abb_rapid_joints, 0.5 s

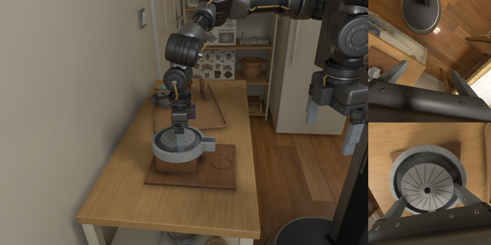R joints 95 6 -117 69 -67 14 -10, 606 -111 104, 0 0 -100, -27 -96 0, 110. L joints 135 25 -125 143 -51 14 -160, 350 200 267, 0 0 -100, 0 100 0, 110. Torso joints 804. Camera 741 632 605, -16 -85 -51, -97 22 -5
T_ROB_R: MoveAbsJ [95.0,6.2,-116.5,68.7,-67.3,13.6,-10.2], vmax, fine, tool0;
T_ROB_R: g_MoveTo 110.0;
T_ROB_L: MoveAbsJ [134.7,25.0,-125.4,143.4,-51.0,14.3,-159.5], vmax, fine, tool0;
T_ROB_L: g_MoveTo 110.0;
Set_torso [803.5];

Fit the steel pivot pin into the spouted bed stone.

T_ROB_R: MoveAbsJ [98.8,10.3,-114.4,75.2,-70.1,13.9,-8.7], vmax, fine, tool0;
T_ROB_R: g_MoveTo 70.0;
T_ROB_L: MoveAbsJ [134.7,24.9,-125.3,143.2,-50.9,14.4,-159.5], vmax, fine, tool0;
